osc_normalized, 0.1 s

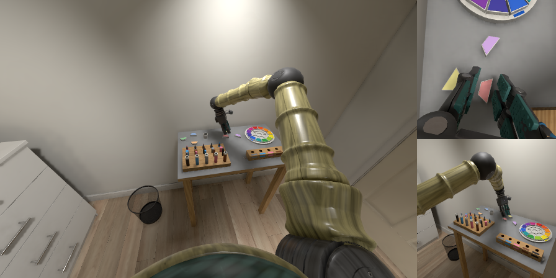R 849 -539 64, -20 -32 -93, -85 52 1, 32. Camera 128 -39 667, 71 -34 -62, -43 -90 0

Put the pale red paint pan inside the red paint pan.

[-0.007, -0.002, -0.028, 0.000, 0.000, 0.013, 0.43]
